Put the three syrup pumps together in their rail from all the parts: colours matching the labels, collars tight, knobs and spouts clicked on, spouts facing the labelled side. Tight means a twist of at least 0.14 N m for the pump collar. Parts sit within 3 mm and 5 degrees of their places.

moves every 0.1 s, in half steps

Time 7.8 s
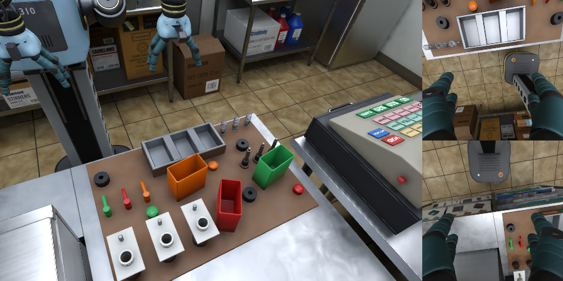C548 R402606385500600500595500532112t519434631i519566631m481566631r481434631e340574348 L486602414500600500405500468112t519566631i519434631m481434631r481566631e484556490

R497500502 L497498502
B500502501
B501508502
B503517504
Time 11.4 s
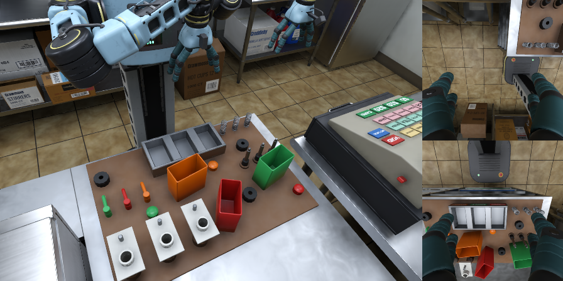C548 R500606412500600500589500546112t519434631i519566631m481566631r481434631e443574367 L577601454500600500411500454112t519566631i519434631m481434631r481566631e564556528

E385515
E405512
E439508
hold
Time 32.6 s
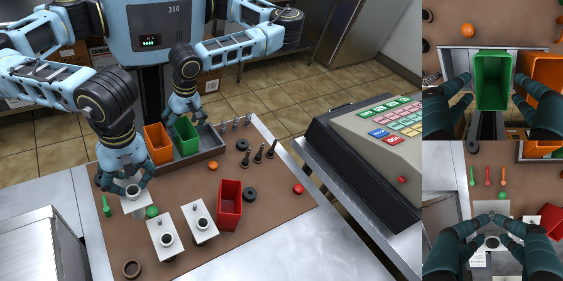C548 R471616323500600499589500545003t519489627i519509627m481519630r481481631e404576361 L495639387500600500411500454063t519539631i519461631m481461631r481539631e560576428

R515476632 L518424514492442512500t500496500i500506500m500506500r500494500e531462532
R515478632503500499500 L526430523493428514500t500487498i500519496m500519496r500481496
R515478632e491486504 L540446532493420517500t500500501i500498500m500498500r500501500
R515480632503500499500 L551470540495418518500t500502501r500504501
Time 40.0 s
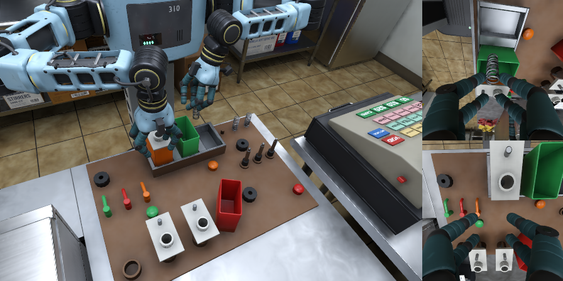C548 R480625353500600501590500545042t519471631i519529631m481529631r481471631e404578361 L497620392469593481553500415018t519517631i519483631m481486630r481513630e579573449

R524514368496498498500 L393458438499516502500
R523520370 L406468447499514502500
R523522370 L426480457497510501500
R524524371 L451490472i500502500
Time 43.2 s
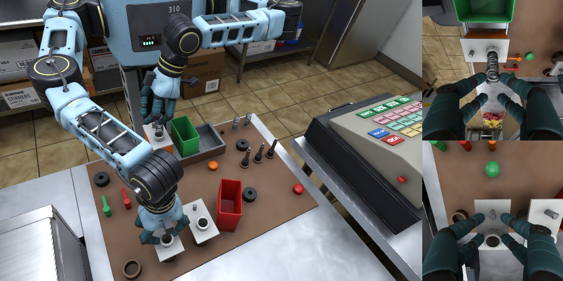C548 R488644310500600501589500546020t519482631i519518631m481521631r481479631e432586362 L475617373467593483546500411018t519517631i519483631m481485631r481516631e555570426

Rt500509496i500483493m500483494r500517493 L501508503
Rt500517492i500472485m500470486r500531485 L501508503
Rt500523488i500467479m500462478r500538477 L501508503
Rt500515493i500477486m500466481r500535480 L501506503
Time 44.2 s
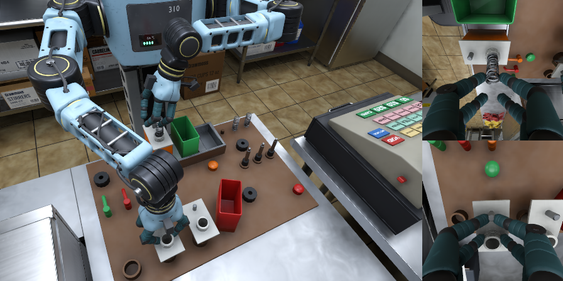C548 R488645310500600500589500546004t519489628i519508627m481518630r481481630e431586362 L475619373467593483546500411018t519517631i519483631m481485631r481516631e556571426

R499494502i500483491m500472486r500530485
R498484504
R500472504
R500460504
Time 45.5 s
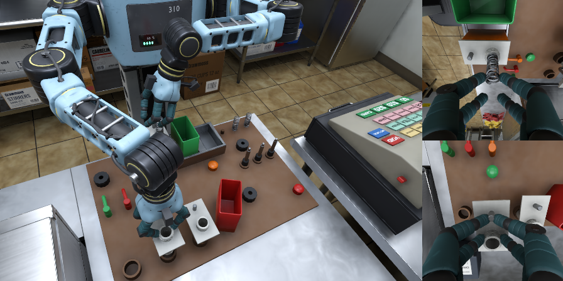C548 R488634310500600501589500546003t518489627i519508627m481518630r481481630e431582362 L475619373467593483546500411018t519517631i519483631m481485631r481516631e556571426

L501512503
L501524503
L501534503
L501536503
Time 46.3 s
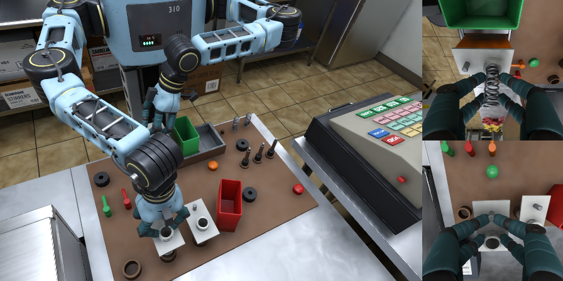C548 R488634310500600501589500546003t518489627i519508627m481518630r481481630e431582362 L475628372467593483546500411018t519517631i519482632m481485631r481516631e556575425

Lt500504500i500497500m500496500r500504500
R500494504 Lt500506500i500495500m500494500r500506500
R499478506 Lt500504500
R500458513 L500498504m500496500
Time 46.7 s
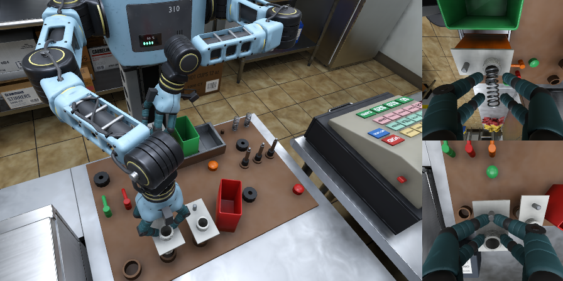C548 R488633310500600501589500546003t518489627i519508627m481518630r481481630e431582362 L475628372467593483546500411027t519522631i519478632m481480631r481520631e556575425

R501438537 L509492509
R506426562498502499500e467468494 L520484517502498501500t500501500m500498500r500502500
R508428590e455466495 L541486530505490498500
R509438608 L562494541509482496500t500502500i500499500m500498500r500502500e543490534
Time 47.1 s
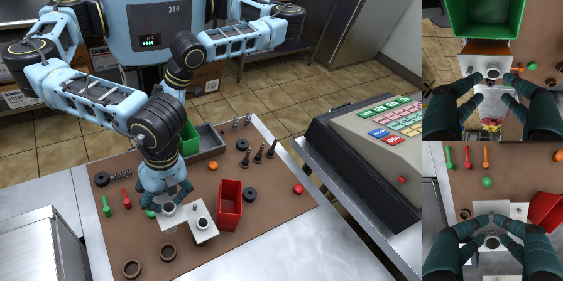C548 R489621321501600499589500545003t518489627i519508627m481518630r481481630e425577361 L480626375468593484549501413030t519523631i519477632m481477631r481523631e559574427

R509452622 L575506550514472494500e550490542
R511460625 L584514555517466493500e554490548
R511468627t500513494 L585520558520460492500e554490553
R510474629503502499500 L585522558520458492500e549496553
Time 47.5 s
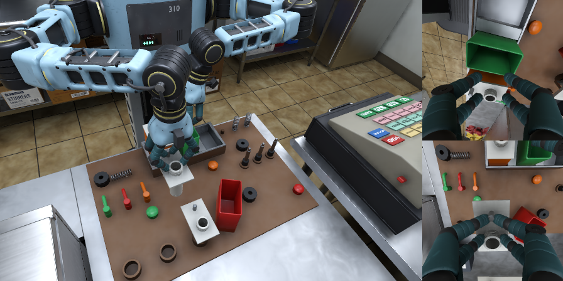C548 R491614342501600499589500545003t518489627i519508627m481518630r481481630e418573361 L494629384474596487565507425032t519524631i519476632m481476631r481524631e569572436

R511478630 L586524556519458490500e545498553
R510478632 L586526556519458490500e542502553
R511480630 L584528555517458489500e542498558
R511480630 L583528557515458488500e539502559
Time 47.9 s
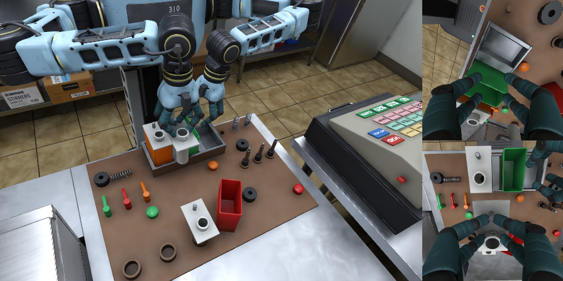C548 R493611363501600498590500545003t518489627i519508627m481518630r481481630e417571361 L509633394482598491582510444032t519524631i519476632m481476631r481524631e577572445

R512484628502502501500 L583528557515458488500e535504559
R511486623 L583528557515458488500e532506560
R508492601 L584528555514456487500
R505498577503500499500 L584530555512456486500
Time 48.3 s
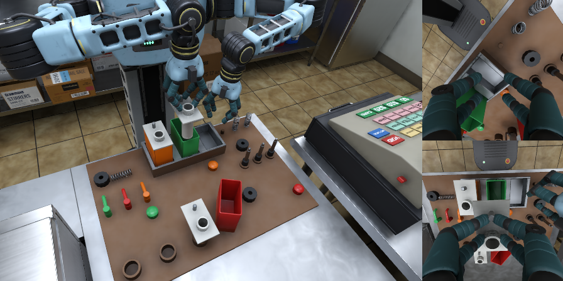C548 R495609381501600498590500544003t518489627i519508627m481518630r481481630e422568362 L521638402490599495593508464032t519524631i519476632m481476631r481524631e583573456

R501502546 L582530554512456486500
L579532552509458487500
L568530547508464488500
L553528537507474490500
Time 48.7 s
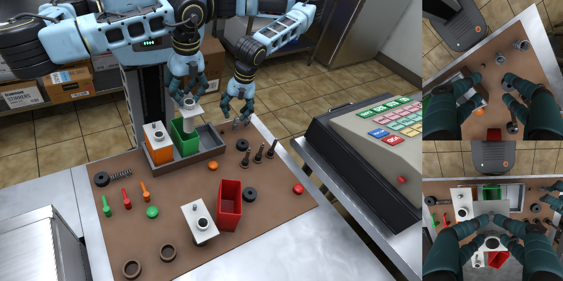C548 R495609386501600499590499544003t518489627i519508627m481518630r481481630e423568362 L537644412498600499600502491032t519524631i519476632m481476631r481524631e587576468

L531518523
L514508512503494495500
hold
hold
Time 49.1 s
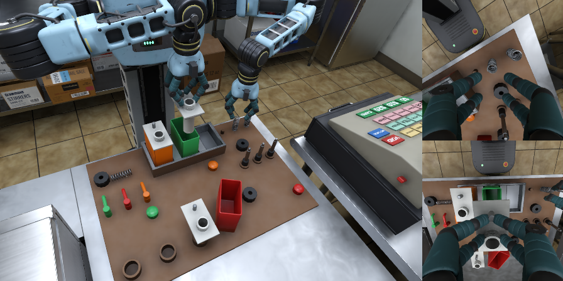C548 R495609386501600500590499544003t518489627i519508627m481518630r481481630e423568362 L540646414500600500600500495032t519524631i519476632m481476631r481524631e588577471

L497500501
hold
Ri499478486m499466480r499536478
hold
L496498500
R498498499
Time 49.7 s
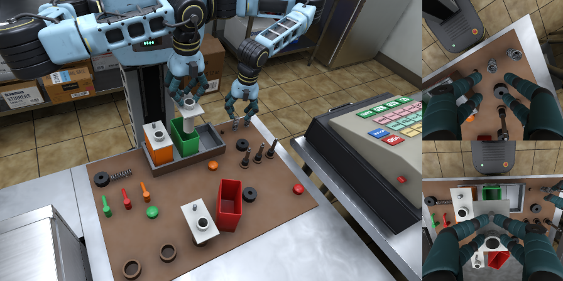C548 R495609386501600500590499544003t518489627i519508627m481518630r481481630e424568362 L540646414501600501600499495032t519524631i519476632m481476631r481524631e588577471

hold
L497500501
hold
hold
R493506510 L499510502
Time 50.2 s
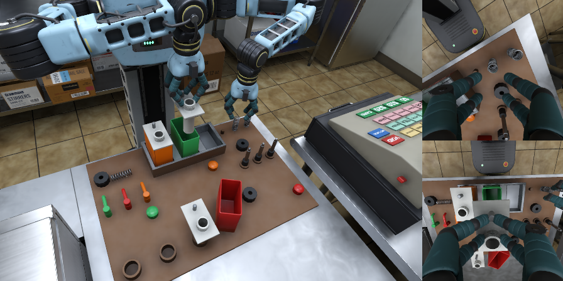C548 R495609386501600500590499544003t518489627i519508627m481518630r481481630e424568362 L539646414501600501600499495032t519524631i519476632m481476631r481524631e587577471

R492514516i499477486m499465479r499537478 L499520502499500502500
R491516518499500502500 L500532500
R492518516 L500538500e499508493
R494530511 L499542502
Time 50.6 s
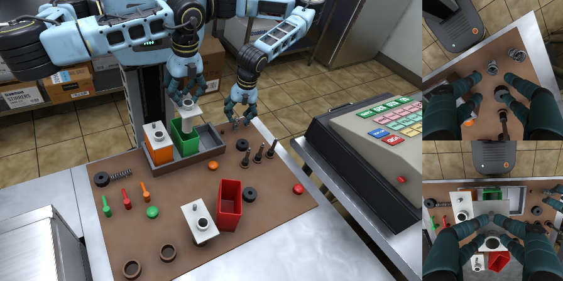C548 R494612389501600499590500544003t518489627i519508627m481518630r481481630e424569362 L540651413500600500600500495032t519524631i519476632m481476631r481524631e588578470

R495548504i499477486m499465479r499536478 L499538502t500494500i500507500m500506500r500495500
R496564503t501512494i499478486m499465479r499536478 L497530501
R497572501t501512495i499478486m499466480r499536478 L497520501t500494500m500506500r500495500
R498570504i499477486m499465479r499537478 Lt500497499i500505498m500505499r500496499
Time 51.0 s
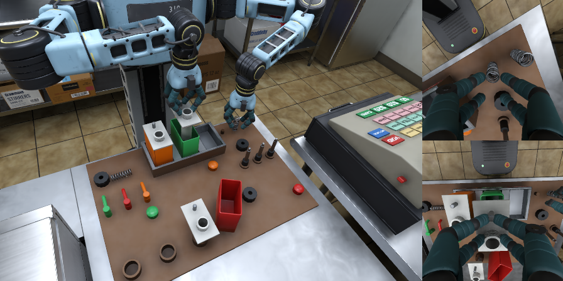C548 R494622389500600499590500544003t519489627i519508627m481518630r481481630e423574361 L540656413500600500600500495020t519518631i519482632m481481631r481519631e587580469

R496562503 Lt500491497i500514495m500514495r500486496
R496548503 Lt500493497i500512495m500511496r500489496
R497534501i499478487m499466480r499536479 Lt500496499i500507498m500504499r500496499
R499522502i499479487m499466480r499535479 Li500505499m500498501r500502501
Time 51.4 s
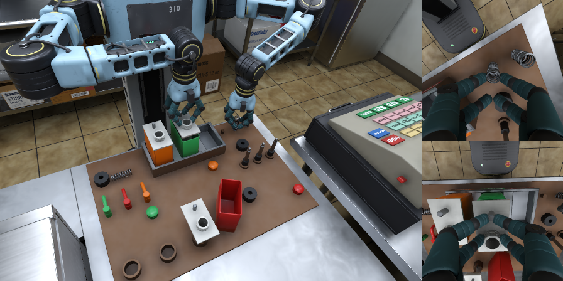C548 R494632389500600499590500544003t519488628i519508627m481518630r481481630e423578361 L540657413500600500600500495016t519517630i519485631m481492628r481509628e587580469

R499514502t500512495i499479487m499467481r499535480 Lt500498500i500504499m500496502r500504502
R499510502 L499498502
R497508501t500511495i499479488m499467481r499535480 L499494502
R497508501i499480488m499467482r499534481 L499482502i500504499m500498500r500502500
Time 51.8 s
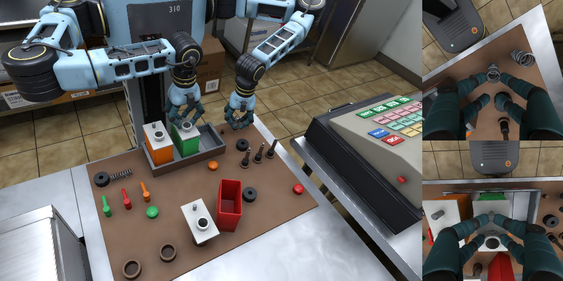C548 R494634389500600499590500544003t519488628i519508627m481518630r481481630e423580361 L540657413500600500600500495017t519517631i519484631m481488630r481513630e587580469

R497508501i499480488m499468482r499534481 L497468501t500498499i500503499m500497500r500503500
R497506501 L497458501i500502499
R497504501i499480489m499468482r499534481 L497458501t500499500m500497501r500503501
Ri499480489m499468482r499534481 L497470501t500497499i500505498m500501500r500499500
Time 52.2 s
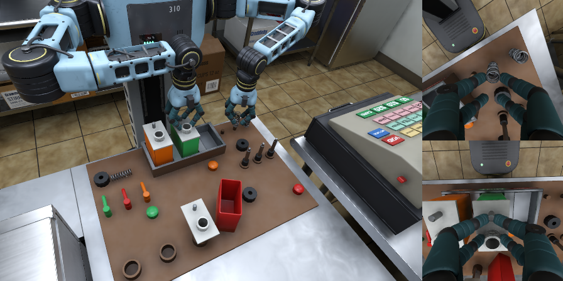C548 R494635389500600499590500544003t519489628i519508627m481518630r481481630e423580361 L540651413500600500600500495017t519517631i519484631m481486630r481515630e588578470

Rt500510496i499481489m499468482r499534481 Lt500495499i500508498m500505499r500495499
Ri499480488m499468482r499534481 Lt500495498
Li500508498
Ri499481488m499468482r499534481 Lt500496499i500506498m500501500r500499500
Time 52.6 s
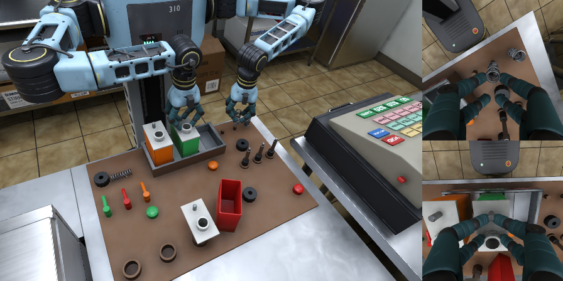C548 R494635389500600499590500544003t519488628i519508627m481518630r481481630e423580361 L540649413500600500600500495016t519516631i519485631m481490629r481511629e588578471

Ri499481488m499468482r499534481 Lt500497499i500505498m500499500r500502500
Rt500505498i499490495m499483493r499518493 Lt500498500i500504499m500497501r500503501
Rt500501500i500500501m500501500r500501500 Li500503499m500496501r500504501
Rt500498500i500502500m500502500r500498500 Lt500499500
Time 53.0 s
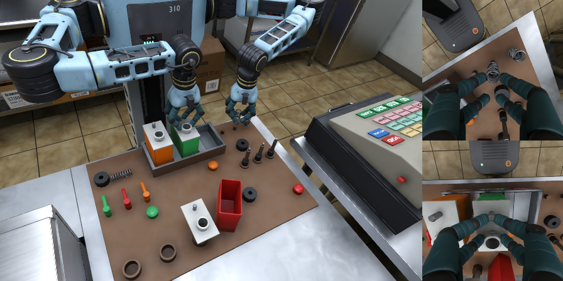C548 R494635389500600499590500544005t519488628i519509628m481519630r481480630e423580361 L540649413500600500600500495017t519517631i519484631m481488630r481513630e588578471

Rt500496500i500504500m500504500r500496500 Li500502500m500497501
R499500502t500488501i500514501m500509500r500490500 Lr500502501
Rt500486502i500518502m500511500r500490500
Rt500489502i500514502m500505500r500495500 Li500502499
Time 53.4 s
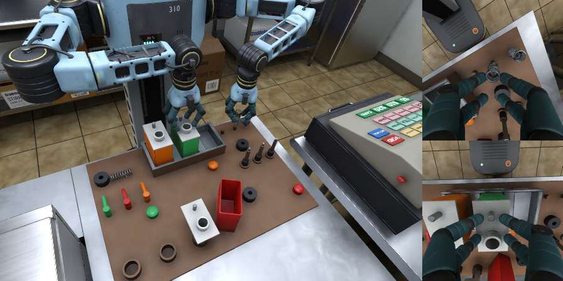C548 R494635389500600499590500544027t519477629i519520629m481527630r481472631e423580361 L540649413500600500600500495017t519517631i519484632m481485631r481516631e588578471

Ri500508502m500501501 Lm500499500
Rt500498501 Lr500501500
Rt500499501i500502501
R498490499
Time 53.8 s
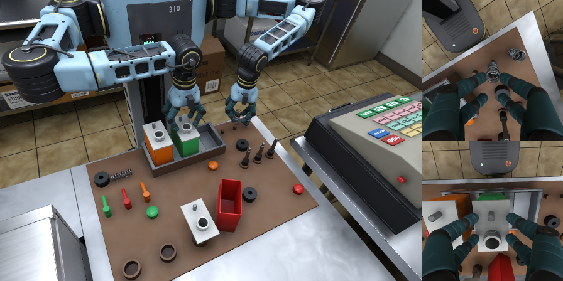C548 R494635389500600499590500544041t519472631i519528631m481529631r481470631e423580361 L539649413500600500600500495018t519517631i519484631m481485631r481517631e588578471

R500472491
R503458477500508500500t500502499i500497499m500497499r500503500
R507454456500520500500t500507499i500490498m500490498r500510499
R511462440500532500500t500503500i500495500m500495499r500504500
